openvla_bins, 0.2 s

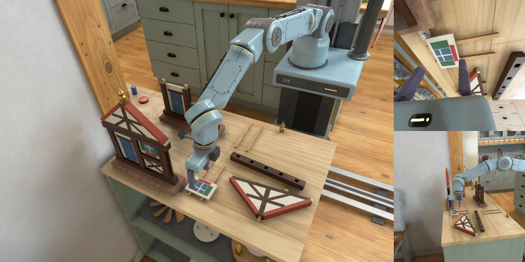R 26 114 847, 4 77 64, 51 -56 65, 72. Base. Camera 716, -9 -74 -67

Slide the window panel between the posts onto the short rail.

130 135 132 129 132 127 255 128 128 128
